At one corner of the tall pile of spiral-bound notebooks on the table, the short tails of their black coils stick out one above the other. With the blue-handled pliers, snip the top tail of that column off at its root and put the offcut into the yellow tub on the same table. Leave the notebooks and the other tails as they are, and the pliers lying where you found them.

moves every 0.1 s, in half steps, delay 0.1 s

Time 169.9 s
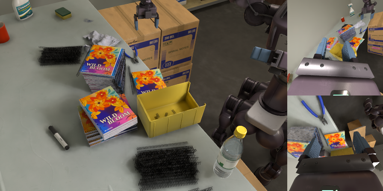C547 R508689546503599486598500521094e578602579 L595634428410499544535558573044e703613354

hold
hold
R500500500
hold
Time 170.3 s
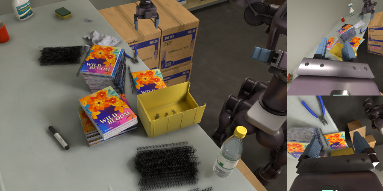C547 R508689546503599486598500521094e578602579 L595634428410499544535558573044e703613354

hold
hold
hold
hold
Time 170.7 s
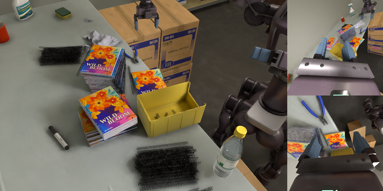C547 R508689546503599486598500521094e578602579 L595634428410499544535558573044e703613354

hold
hold
hold
hold
